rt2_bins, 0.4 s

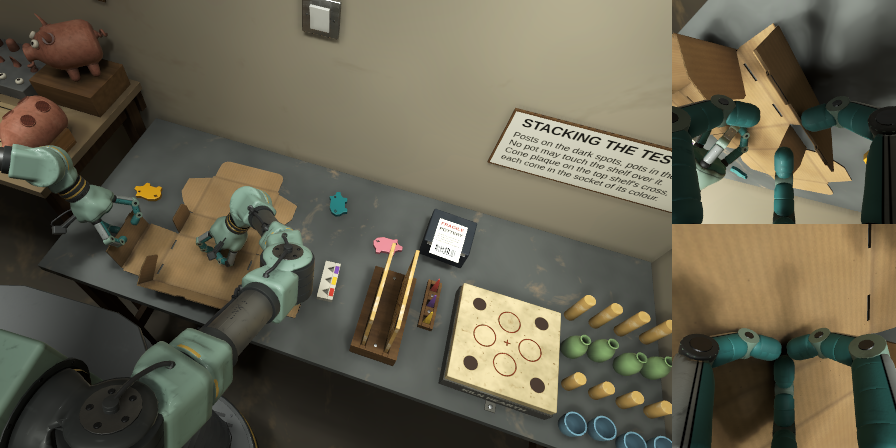R 513 -29 7, -18 46 -87, 65 72 25, 7, tips 0 -12 132, 10 6 133, -10 6 133. L 465 165 89, 0 -43 -90, 0 90 -43, 40, tips 0 25 131, 26 -15 133, -26 -15 133. Base. Camera 35 -430 1034, 54 10 -84, 26 -96 6

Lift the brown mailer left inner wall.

0 128 128 128 128 128 128 220 128 128 129 128 128 128 128 128 128 128 83 157 112 129 129 182 128 130 129 128 128 128 128 128 128 128 128 128
